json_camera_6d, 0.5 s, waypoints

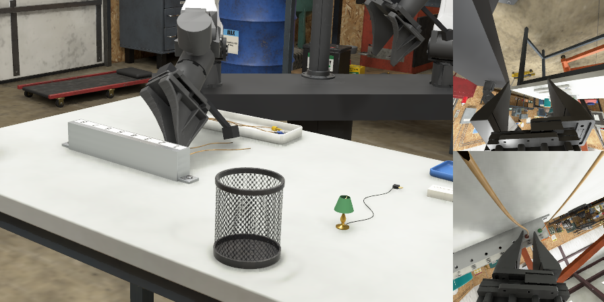R -78 -3 1218, -30 71 -64, 72 -27 -64, 20. L 350 -209 1657, -64 76 12, 33 41 -85, 75. Camera 389, 3 -95 -30
{"right": {"position": [-0.078, -0.003, 1.218], "rotation": [0.627, 0.652, 0.426, 0.719, -0.274, -0.638], "gripper": 0.020}, "left": {"position": [0.350, -0.209, 1.657], "rotation": [0.697, 0.505, 0.508, 0.328, 0.405, -0.853], "gripper": 0.075}}

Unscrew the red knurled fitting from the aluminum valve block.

{"right": {"position": [-0.079, -0.004, 1.215], "rotation": [0.841, 0.499, 0.210, 0.518, -0.630, -0.578], "gripper": 0.019}, "left": {"position": [0.350, -0.210, 1.657], "rotation": [0.698, 0.505, 0.508, 0.329, 0.405, -0.853], "gripper": 0.075}}
